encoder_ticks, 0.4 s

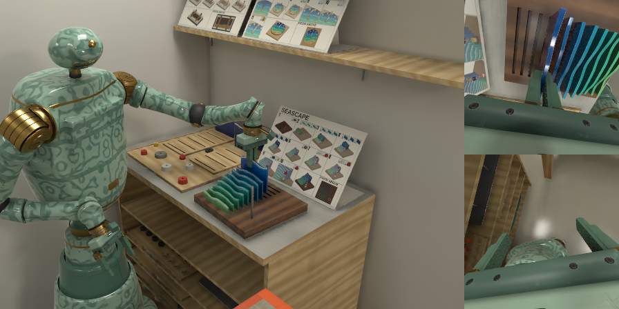R joints -31 8 -26 124 -4 -73 51, 249 -142 774, 49 -1 -87, -1 -100 0, 110. L joints 67 27 -41 72 109 -144 52, 572 265 1020, 0 0 -100, -53 -85 0, 6. Torso joints 380. Base. Camera 1010 -1096 1707, -32 85 -41, 93 36 1
1696,2134,1750,3458,2007,1214,2623,110,2805,2354,1580,2864,3291,410,2635,6,380,0,0,2048

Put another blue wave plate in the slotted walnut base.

1696,2134,1750,3457,2007,1214,2623,110,2780,2362,1602,2891,3262,436,2615,0,380,0,0,2048
